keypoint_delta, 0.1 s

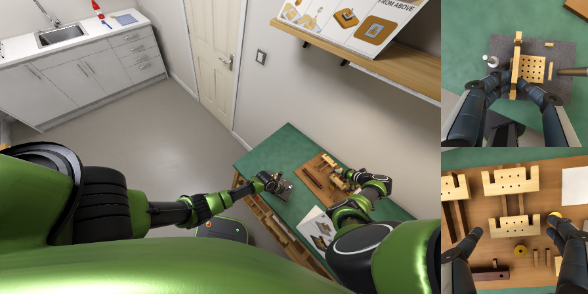R 729 880 278, 21 97 13, 52 0 -85, 108, tips 0 -63 145, 12 62 147, -12 62 147. L 312 885 255, 19 92 35, 85 3 -52, 3, tips 0 9 145, 12 -11 146, -12 -11 146. Base. Head 10 59. Camera 1784, 0 86 51, 100 0 0

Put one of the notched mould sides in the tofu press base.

R500508500499499504503499496t500499500i500501500m500501500 L501504500496500504504500499t500489495i500511495m500509496
